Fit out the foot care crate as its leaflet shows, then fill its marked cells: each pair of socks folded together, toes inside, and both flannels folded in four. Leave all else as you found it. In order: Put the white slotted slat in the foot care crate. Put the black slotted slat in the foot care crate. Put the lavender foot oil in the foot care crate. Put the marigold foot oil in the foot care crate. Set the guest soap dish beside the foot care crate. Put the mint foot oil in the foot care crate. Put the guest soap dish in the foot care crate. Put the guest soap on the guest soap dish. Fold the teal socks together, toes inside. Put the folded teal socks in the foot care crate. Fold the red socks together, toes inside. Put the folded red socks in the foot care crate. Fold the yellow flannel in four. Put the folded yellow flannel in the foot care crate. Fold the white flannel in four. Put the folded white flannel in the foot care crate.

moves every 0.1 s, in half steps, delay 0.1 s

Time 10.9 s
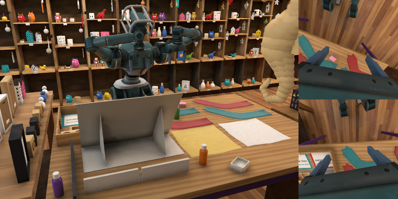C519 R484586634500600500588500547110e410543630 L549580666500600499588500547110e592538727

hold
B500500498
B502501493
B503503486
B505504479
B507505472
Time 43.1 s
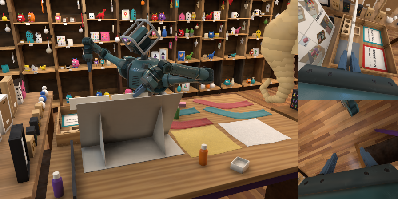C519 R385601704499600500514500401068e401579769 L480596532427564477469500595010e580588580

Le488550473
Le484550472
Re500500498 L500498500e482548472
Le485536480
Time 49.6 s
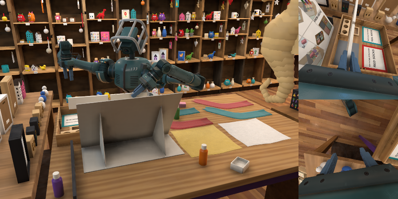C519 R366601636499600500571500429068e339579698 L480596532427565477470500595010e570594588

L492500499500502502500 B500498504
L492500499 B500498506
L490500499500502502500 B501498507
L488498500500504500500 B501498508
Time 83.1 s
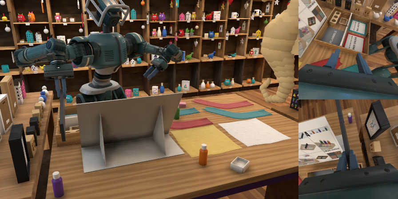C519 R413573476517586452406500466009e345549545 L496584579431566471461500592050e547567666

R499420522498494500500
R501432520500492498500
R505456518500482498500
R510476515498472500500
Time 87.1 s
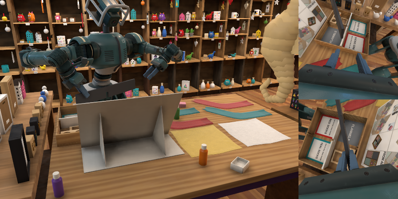C519 R429589508532586540578500438009e356549538 L496584579431566471461500592050e547567666

R510526515500466500500
R510526513500466500500e528496488
R508528513500466500500
R510526513500466498500
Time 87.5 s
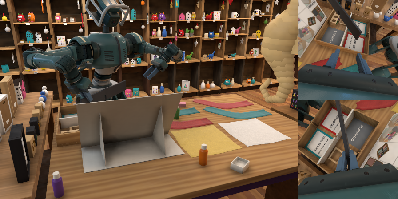C519 R431595511521586547592500460009e362549535 L496584579431566471461500592050e547567666

R508528513500466500500
R510526513502466500500
R512526510502466500500
R513526508500466500500
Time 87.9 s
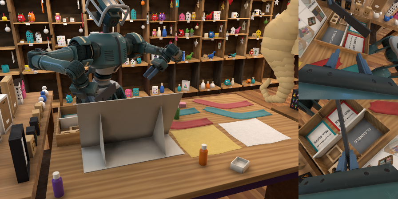C519 R433601514508586551599500484009e369550532 L496584579431566471461500592050e547567666

R513526508500466500500
R515524508500466500500
R515524508500466500500
R515526508500466500500
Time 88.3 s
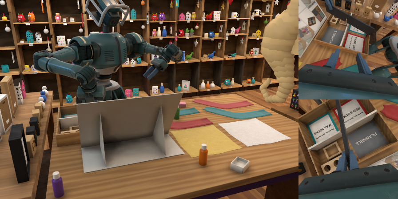C519 R436606515496586551600500507009e375551530 L496584579431566471461500592050e547567666

R515526508502466500500
R515524506502468500500e539500492
R509514505500480500500
hold
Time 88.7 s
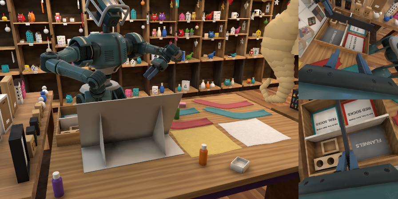C519 R439611517484586549595500531009e384552528 L497584579431566471461500592050e547567666

R500500500
hold
hold
R498504502
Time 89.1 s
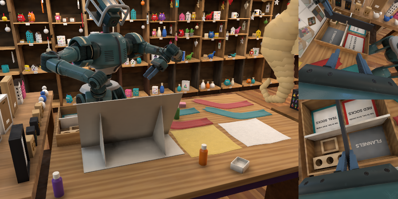C519 R439611517484586549595500531009e384552528 L496584579431566471461500592050e547567666

R497510505
R495514505
R495514505
R497512505500498502500
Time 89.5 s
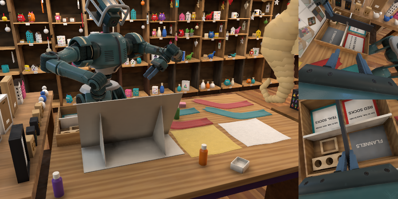C519 R438614518484586549595500531009e383553529 L496584579431566471461500592050e547567666

R496510503
R498506502
hold
R500500500
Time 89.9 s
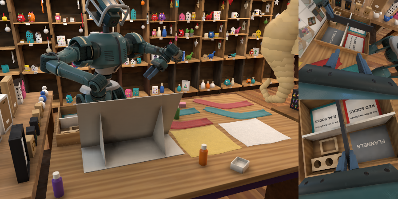C519 R437616518483586548595501532009e383553529 L496584579431566471461500592050e547567666

hold
R500500500
R500502502
R500504502500502500500
R500506500
R500506500500500500500
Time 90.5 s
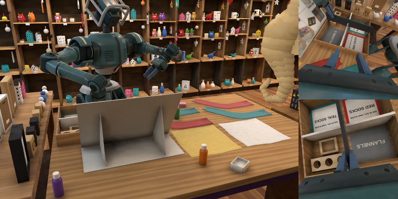C519 R437616518484586548595501531009e383554529 L496584579431566471461500592050e547567666

R500506500
R500506502
R500506500
R500504500
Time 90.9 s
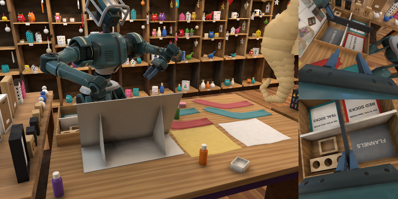C519 R437618518483586548595501532009e383554529 L496584579431566471461500592050e547567666

R500504500
R500504500
R500506500
R500506500
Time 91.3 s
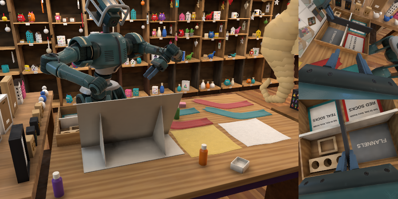C519 R437619518484586548595501532009e383555529 L496584579431566471461500592050e547567666

R500506500
R500506500
R500508500
R500510502
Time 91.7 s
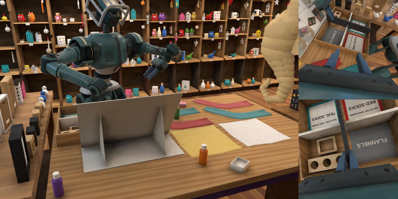C519 R437620518484586548595501531009e383555529 L496584579431566471461500592050e547567666

R500510502
R500510500
R500512500
R500512500
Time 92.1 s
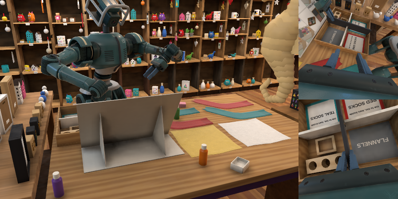C519 R437622518483586548595501532009e384556529 L496584579431566471461500592050e547567666

R500510500
R500510500
R500512500
R500512500
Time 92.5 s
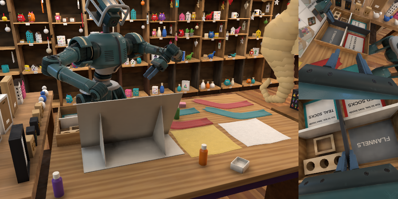C519 R438625518484586548595501532009e384557529 L496584579431566471461500592050e547567666

R500510500
R500510500
R500510500
R500512500
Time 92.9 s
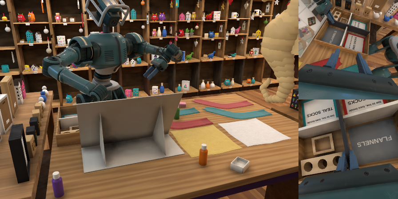C519 R438628518484586548595501532009e385558529 L496584579431566471461500592050e547567666

R500510500
R500508500
R500506500
hold
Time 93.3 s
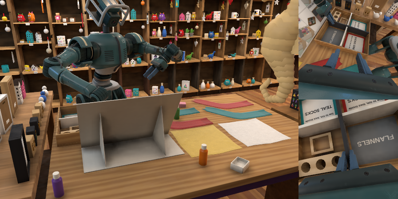C519 R438630518484586548595501532009e385559529 L496584579431566471461500592050e547567666

R500504500
R500504500
R500504500
R500504500
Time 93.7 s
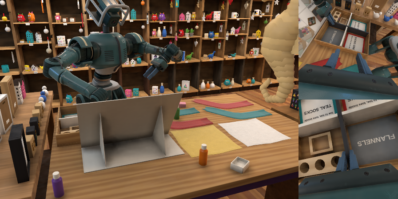C519 R438631518483586548595501532009e386559529 L496584579431566471461500592050e547567666

R500504500
R500500500
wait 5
R500500500500500500510
R500500502500500500508
